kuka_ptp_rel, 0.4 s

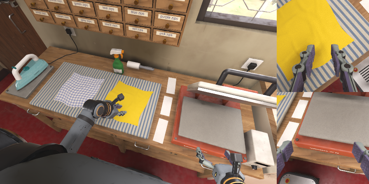R joints -60 40 134 -16 -22 -133, 324 -239 1019, 77 17 -61, 19 -98 -4, 106. L joints -22 14 116 25 -62 145, 424 207 956, 49 -24 -84, -59 -80 -12, 32. Torso joints 916. Camera 119 20 1639, 54 16 -83, 29 -96 0

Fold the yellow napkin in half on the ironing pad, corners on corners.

L: PTP_REL {A1 -0.31, A2 -2.67, A3 0.25, A4 -1.67, A5 0.22, A6 5.56}
